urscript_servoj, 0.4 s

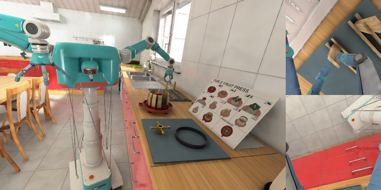R joints 105 74 -88 122 111 -82 -30, 372 -240 246, 1 0 -100, -13 99 0, 126, tips 0 -95 108, 95 0 109, 0 95 109, -93 0 110. L joints 61 132 -118 80 -56 56 14, 15 787 119, -14 6 -99, 37 93 0, 21, tips 0 17 123, 96 0 109, 0 -17 123, -96 0 108. Torso joints 532. Base. Camera 1104 -155 416, -81 48 -32, 49 87 8
servoj([1.8306, 1.2856, -1.5341, 2.1283, 1.9347, -1.4259, -0.5321]) # right
rq_move(0) # right
set_thumb([0.000, -0.095, 0.108]) # right
set_index([0.095, 0.000, 0.109]) # right
set_middle([0.000, 0.095, 0.109]) # right
set_ring([-0.093, 0.000, 0.110]) # right
servoj([1.0614, 2.2956, -2.0637, 1.4036, -0.9796, 0.9803, 0.2357]) # left
rq_move(213) # left
set_thumb([0.000, 0.017, 0.123]) # left
set_index([0.096, 0.000, 0.109]) # left
set_middle([0.000, -0.017, 0.123]) # left
set_ring([-0.096, 0.000, 0.108]) # left
set_torso([0.532])
set_base([0.000, 0.000, 0.0000])

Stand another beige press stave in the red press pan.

set_index([0.095, 0.000, 0.108]) # right
set_ring([-0.095, 0.000, 0.108]) # right
servoj([1.0701, 2.2666, -2.1081, 1.3912, -0.9567, 0.9434, 0.2259]) # left
rq_move(240) # left
set_thumb([0.000, 0.011, 0.123]) # left
set_index([0.097, 0.000, 0.108]) # left
set_middle([0.000, -0.009, 0.123]) # left
set_ring([-0.096, 0.000, 0.109]) # left
set_base([0.000, 0.000, 0.0001])
